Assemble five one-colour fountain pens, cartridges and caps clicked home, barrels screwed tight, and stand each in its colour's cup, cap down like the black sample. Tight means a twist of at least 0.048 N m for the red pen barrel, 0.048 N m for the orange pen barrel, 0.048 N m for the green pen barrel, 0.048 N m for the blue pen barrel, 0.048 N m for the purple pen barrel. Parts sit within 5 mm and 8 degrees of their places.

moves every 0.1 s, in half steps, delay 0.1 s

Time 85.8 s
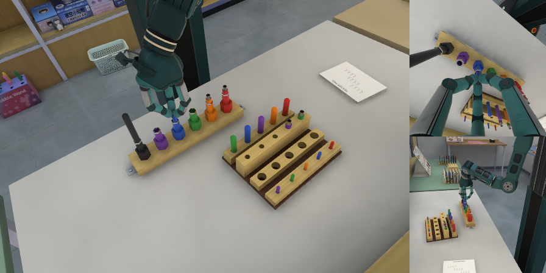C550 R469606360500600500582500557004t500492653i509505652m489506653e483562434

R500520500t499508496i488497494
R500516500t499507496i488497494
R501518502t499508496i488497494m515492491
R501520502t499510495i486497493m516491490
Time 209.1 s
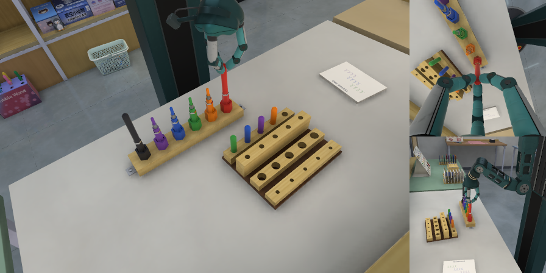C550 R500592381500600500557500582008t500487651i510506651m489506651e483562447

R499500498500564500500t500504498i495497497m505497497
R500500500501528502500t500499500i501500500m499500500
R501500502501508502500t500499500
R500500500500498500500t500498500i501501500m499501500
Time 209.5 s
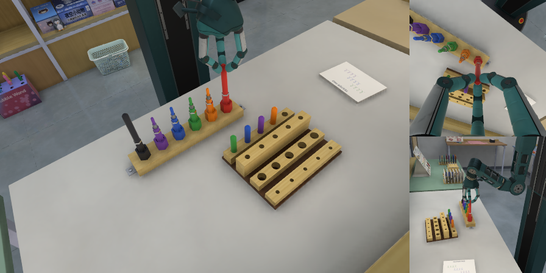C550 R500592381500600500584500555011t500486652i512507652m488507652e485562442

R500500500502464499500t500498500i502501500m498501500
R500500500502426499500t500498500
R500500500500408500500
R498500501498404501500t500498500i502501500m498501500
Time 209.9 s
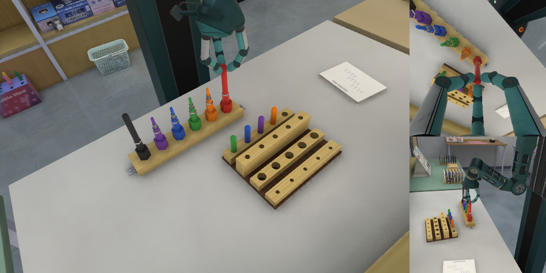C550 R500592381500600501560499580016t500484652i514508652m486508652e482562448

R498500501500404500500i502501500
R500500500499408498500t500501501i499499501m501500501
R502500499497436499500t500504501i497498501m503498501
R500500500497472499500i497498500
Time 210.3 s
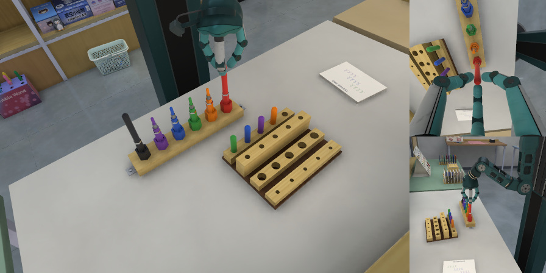C550 R500592381500600501497499600017t500483652i514508653m485509652e480562455

R500500500499492498500t500504499i495497498m504497498
Rt500501500i499499500m502499500
hold
hold
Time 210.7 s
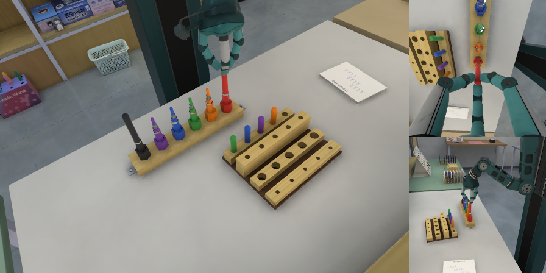C550 R500592381500600500490500599012t500486653i512507653m487507653e480562455

R498500501501540502500t500501499i499499499m502499499
R498500501503578501500t500502499
R502500499500594500500
R502500499500598500500i498499499
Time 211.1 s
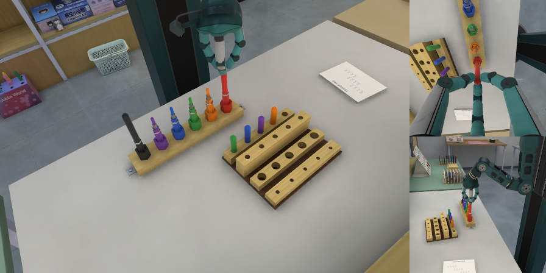C550 R500592381500600501526499597012t500486653i513507653m488507653e481562451

R502500499500598500500m502499499
R502500499500590500500t500499499i501500499m499500499
R500500500501560502500t500495499i504502499m496502499
R500500500501526502500t500494499i504503499m495503499
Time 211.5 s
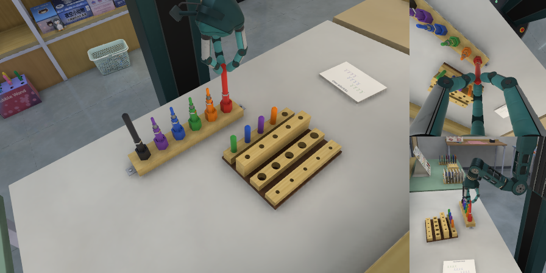C550 R500592381501600499580500560013t500485652i513508652m487507652e485562443

Rt500496500i504502500m496502500
R500500500500494500500i502501501
R500500500500460500500t500500501
R500500500500424500500
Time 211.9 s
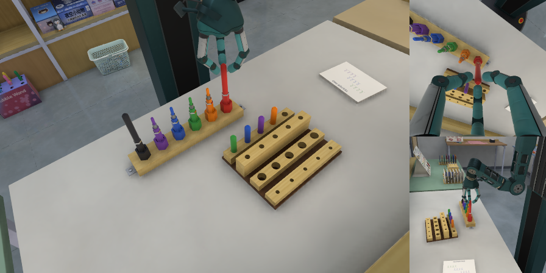C550 R500592381500600500581500559023t500480652i517510652m483510652e484562444

R498500501500408500500
R498500501500404500500
R500500500500404500500
R502498499499410498500t500503500i497498500m501499501
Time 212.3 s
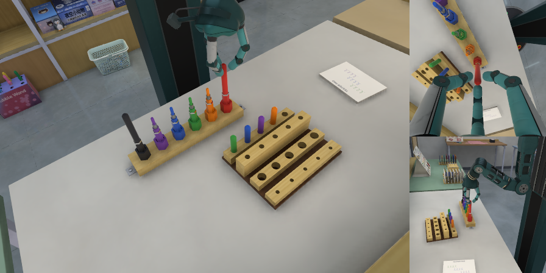C550 R500592381500600501527499596023t500480653i517510653m483510652e480562453

R500498500499440498500t500505500i495497500m503498501
R500500500497474499500t500505500m504498500
Rt500505500i495497500m505497500
R500500500500506500500t500505500i495497500m505497500
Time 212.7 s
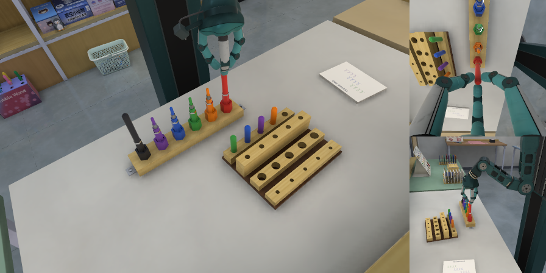C550 R500592381500600500490500600014t500485653i513507653m486508653e480562456

R498500501502540499500t500501500i499500500m505497500
R500500500502574499500t500506497i492496496m507496496
R500502500500592500500t500511494i485492491m513492491
R501500497499596503500t500517491i480488486m518490487
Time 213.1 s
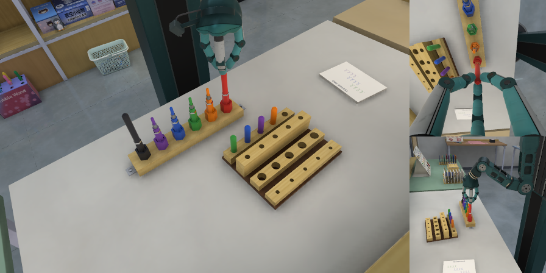C550 R500592381501600500526499597010t500487653i512507653m489507653e480562451

R502500499501598502500t500516491
R502500499500592500500i481489487
R500498500500560500500
R500500500500526500500t500515492i482489488m517490489
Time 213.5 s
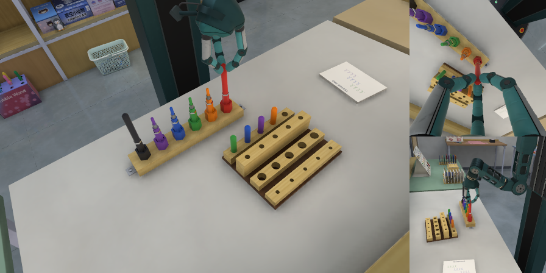C550 R500592381500600500580500560008t500488652i511506652m489506652e485562443

hold
R500498500
hold
hold
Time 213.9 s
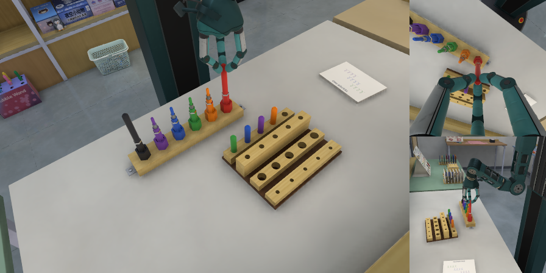C550 R500592381500600500583500555008t500488652i511506652m489506652e485562442

hold
Rt500508496i490494494m509495495
Rt500500499i499500500m501500500
Rt500499500i501500500m499500500
R500500500t500498500i501501500m499501500
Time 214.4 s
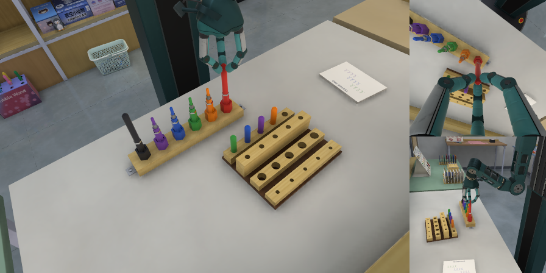C550 R500592381500600500583500555012t500486652i512507653m488507653e485562442

Rt500498500i501501499m499501499
Rt500498500i502501500m498501500
Rt500496500i504502500m496502500
Rm497502500
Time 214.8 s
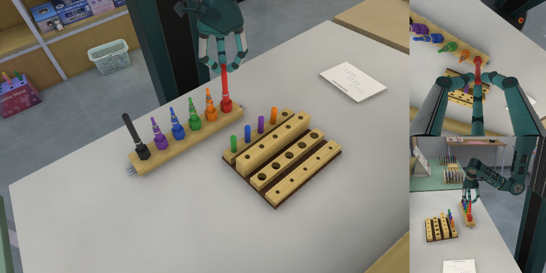C550 R500592381500600500584500555017t500483652i514508653m485508652e485562442

hold
Rt500499500
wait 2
R500500500500456500500
R500500500501418502500
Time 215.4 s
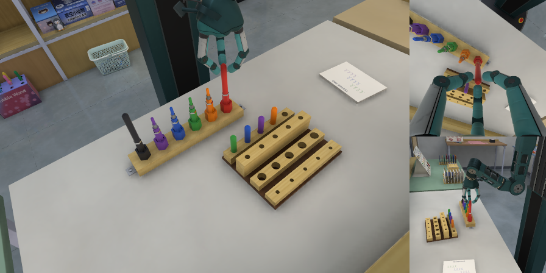C550 R500592380500600500582500557022t500481652i517510653m483510652e484562444

R498496501500434500500
R500488500
R502468499
R510452494500498500500
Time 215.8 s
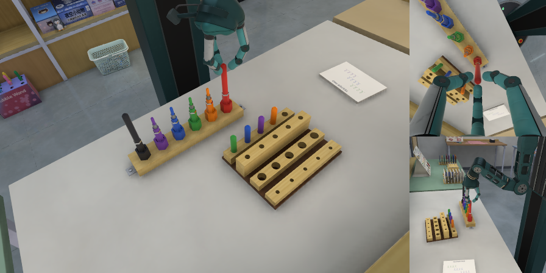C550 R500590381500600500555500584022t500481652i517510653m483510652e483562446

R533464481500494500500
R557488467500490500500
R569518460500488500500
R572540456500488500500
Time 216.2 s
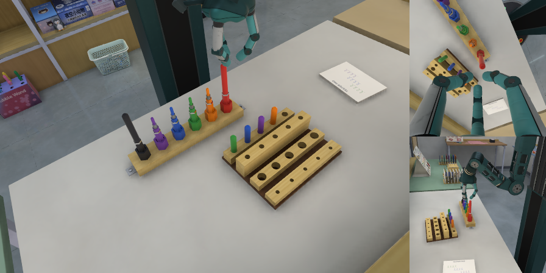C550 R508584376500600500550500586022t500481652i517510653m483510652e488562437

R570550457500488500500
R565554460499488498500
R555558468499490498500
R543560475499492498500
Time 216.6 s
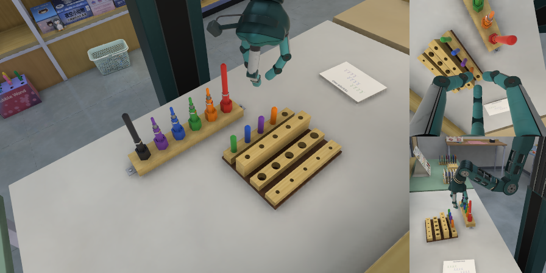C550 R523595367500600501543500591022t500481652i517510653m483510652e494561432

R528558484
R514550492499498498500
R505532497
R502514499
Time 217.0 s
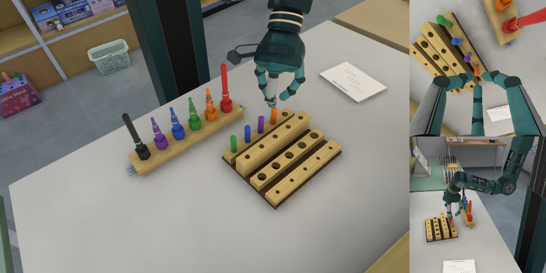C550 R528606364500600501540499592022t500481652i517510653m483510652e495560431

R500506500
hold
hold
hold
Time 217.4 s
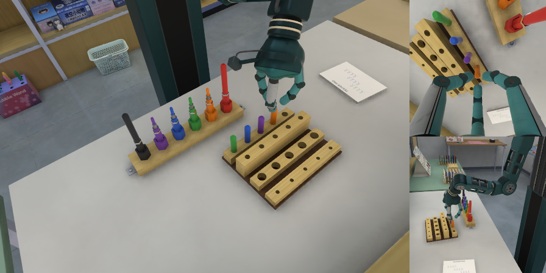C550 R528608364500600500540500592022t500481652i517510653m483510652e494560431

R500510500
R500522500
R500530500
R502528499t500503500i497498500m502499500
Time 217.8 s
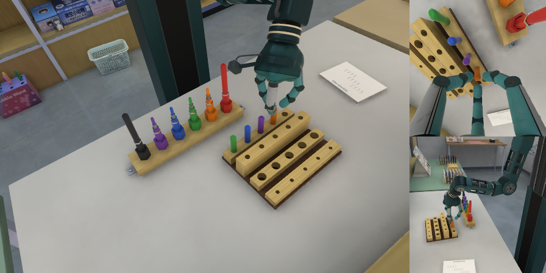C550 R528612364500600500540500592022t500481652i517510653m483510652e494561432

R500520500t500505500i495497500m504498500
R500510500t500505500
R500504500t500505500i495497499m504498500
Rt500505500i495497499m504498500
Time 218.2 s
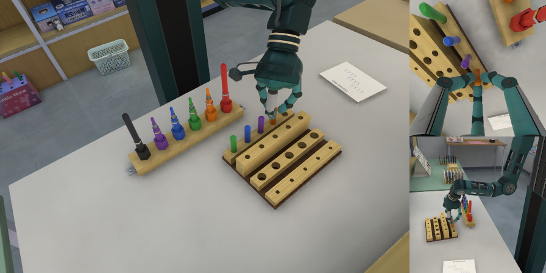C550 R528615364500600500540500592013t500486653i512507653m487508652e494561432

Rt500502499i497498498m502499499
Rt500506496i491495495m509495495
R500496500t500511494i485492491m515492491
R500472500t500512493i484491490m516491490
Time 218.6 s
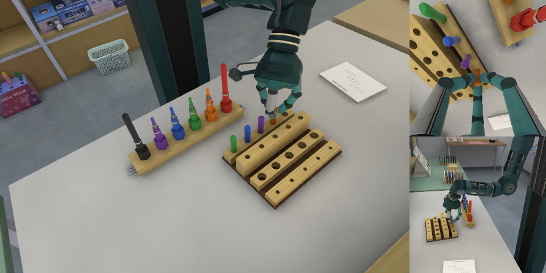C550 R528614364500600500540500592009t500488652i511506652m488507652e494561432

R494446501
R472434507498496501500t500511494
R445434513500492500500
R426438520500490500500t500510495m516491490
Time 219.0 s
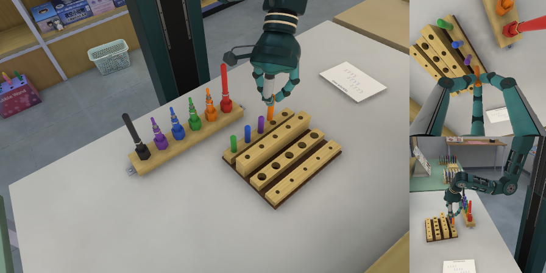C550 R523602365500600500537500593009t500489651i511506652m488507652e492561434

R418442522500490500500
R416444523501490502500
R415444521501488502500
R417446520501488502500
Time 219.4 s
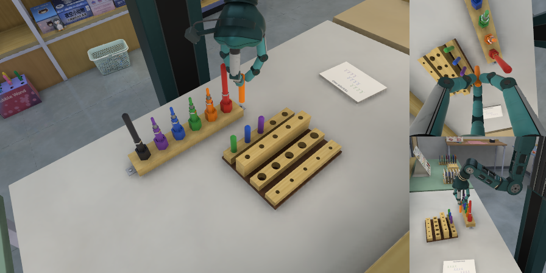C550 R505589370500600499530500596009t500489651i511506652m488507652e486562440

R421452520501490502500
R436468516501492502500
R451486512501494502500
R473498506
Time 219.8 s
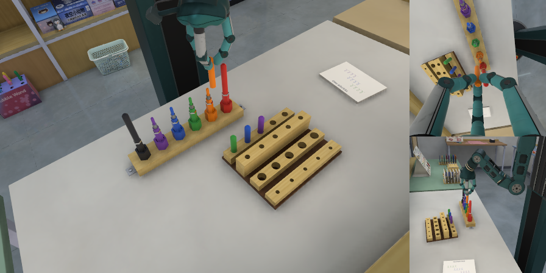C550 R491582374500600500523500597009t500489651i511506652m488507652e484562444

hold
R500502500
hold
hold
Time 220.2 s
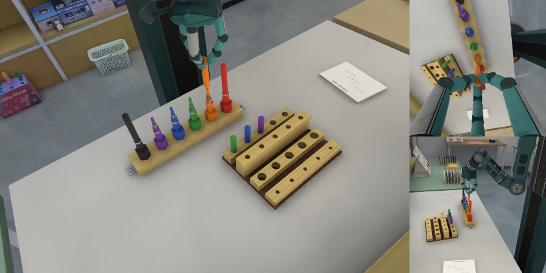C550 R490582374500600500523500597009t500489651i511506652m488507652e484562444

hold
Ri484492491m516491490
Ri484492491
Ri484493491
Ri484493491
Ri484493491
R500504504i484493491
R501512506i484493491
R502522503i484493491
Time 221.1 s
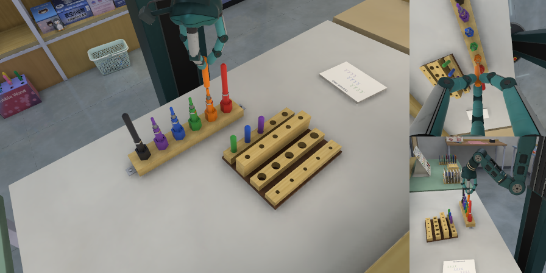C550 R490583374500600500523500597009t500489651i511506652m488507652e483562446

R500528500i484493491m517491490
R500526500i484493491m517491490
R500520500i484493491m517491490
R500516500i484493491m517491490
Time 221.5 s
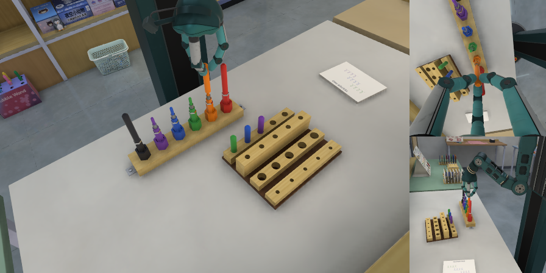C550 R490588374500600500523500597009t500488651i511506652m488507652e483562449

R500514500499502498500i484493491m517491490
R500512500499516498500i484493491m517491490
R500508500500530500500i484493491m517491490
R502508499500538500500i484493491m517491490
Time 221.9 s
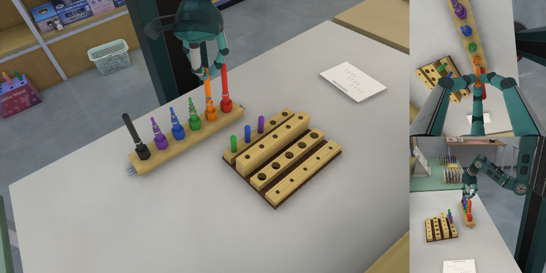C550 R490590374500600499531501595008t500489651i511506652m488507652e483562449

R502506499500540500500i484493491m517491490
R502504499501540502500i484493491m517491490
R502500499501538502500i484493491m517491490
R500500500500524500500i484494491m517491489
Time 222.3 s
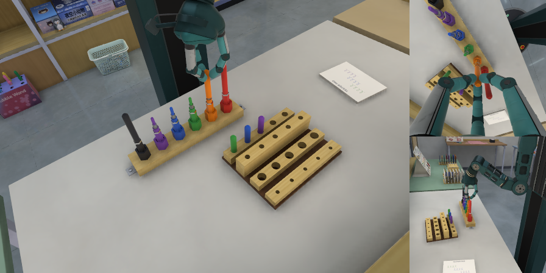C550 R490591374500600500556500583009t500488651i511506652m488507652e483562446

Ri484494491m517491489
Ri484494491m517491489
Ri484494491m516491490
R500500500i482493490m518491489
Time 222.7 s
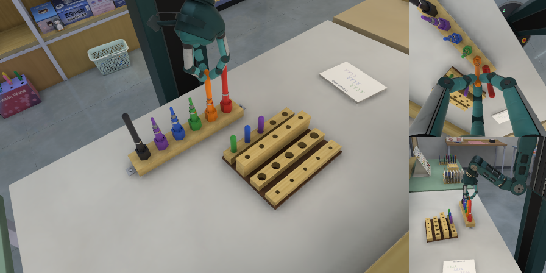C550 R490591374500600499562501578009t500488651i511506652m488507652e483562445

R500502500t500512494i481492489m519490488
R500504500500502500500i481492489m519490488
R500506500500516500500i481492489m519490488
R499506498500534500500i481492489m519490488
R499504498502560499500i481492489m519490488
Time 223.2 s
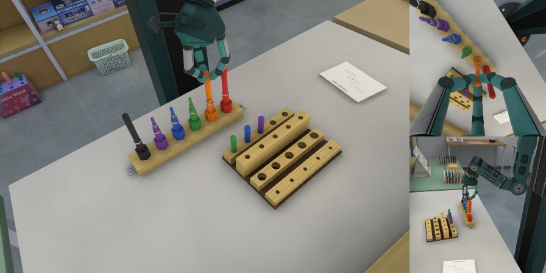C550 R490592374500600499568501573008t500488652i511506652m488507651e484562444

R500504500502576499500t500509495i486494492m515492491
R501500497501556502500t500503499i495498498m505497498
R500496496501526502500t500499500i501500500m499500500
Rt500499500m499501500
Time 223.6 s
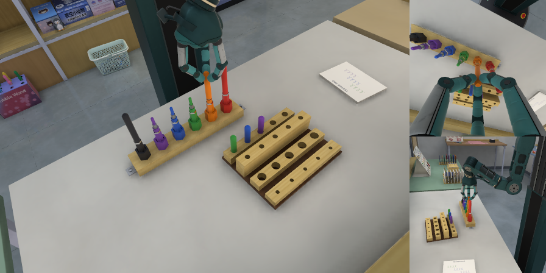C550 R490592374500600500592500539010t500488652i511506652m488507652e486562437

R498498501500496500500t500498500i501501500m499501500
R499500503500462500500t500498500i502501500m499501500
R498500501500424500500t500497499i503502499m497501499
R500500500500406500500
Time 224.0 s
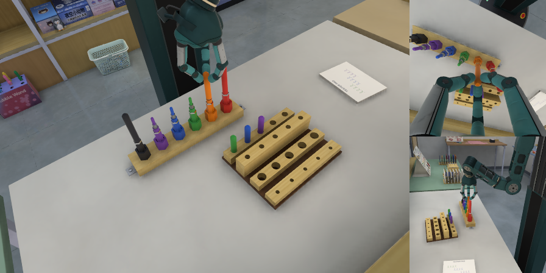C550 R490592374500600500584500555015t500485652i513508652m486508652e485562441

R500500500500402500500t500497500i503501500m499501500
R500500500499402498500
R500500500499408498500t500500501i499500501m500500501
R500498500497440499500t500503501i497498501m503498501
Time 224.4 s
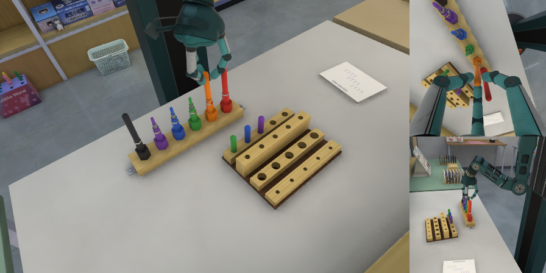C550 R490592374500600501527499596020t500482652i516509652m484509652e483562450

R500498500497474499500
R500500500500492500500t500503500i497498500m504498500
R500502500500504500500t500504498i494497497m505497497
R500502500500540500500t500501500i499499500m502499500
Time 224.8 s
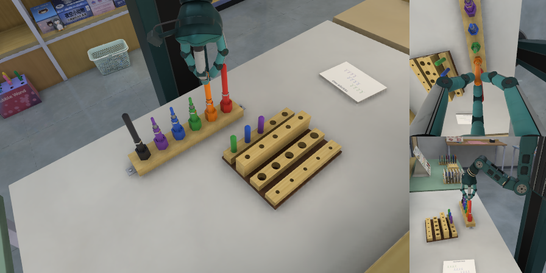C550 R490592374500600500507500600013t500485652i513507653m487507653e483562451

R498500501500578500500t500504498i494497497m506497497
R500498500500596500500t500508496i489494494m511494494
R502500499500598500500t500511495i486492492m513492492
R502500499500598500500t500509496i488493494m511493494
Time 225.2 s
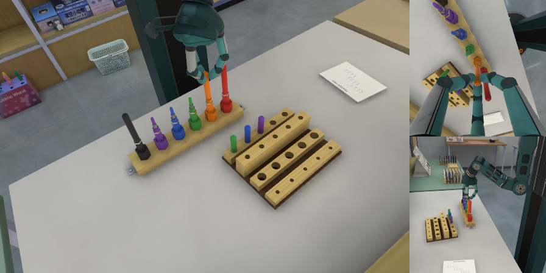C550 R490592374500600500559500581009t500487652i511506652m489506652e484562445

R501500497501592502500t500506497i492495495m508495495
R499500498501560502500t500502499i497498499m503498499
R500500500500526500500t500499500i501500500m499500500
R500500500502508499500t500498500i501501500m499501500
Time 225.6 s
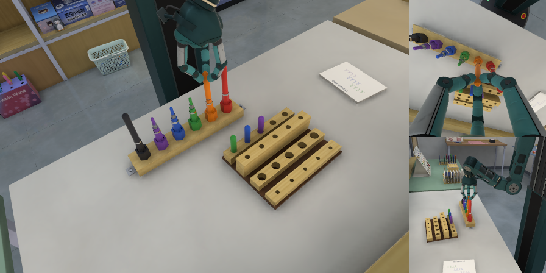C550 R490592374500600499592501539010t500486652i511507652m488507652e486562438

R500498500502494499500t500498500i502501500m498501500
R500500500500460500500t500498500i502501500m498501500
R500500500500424500500t500498500i502501500m498501500
R501500502500406500500t500498500i503502500m498501500
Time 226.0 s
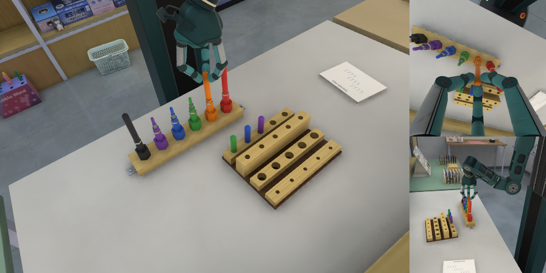C550 R490592374500600500584500555015t500484652i514508652m486508652e485562441

R499500503500402500500t500498500m498501500
R498500501499402498500
R500500500497408499500t500502500i498499500m502499500
R502500499497440499500t500504500i496498500m503498500
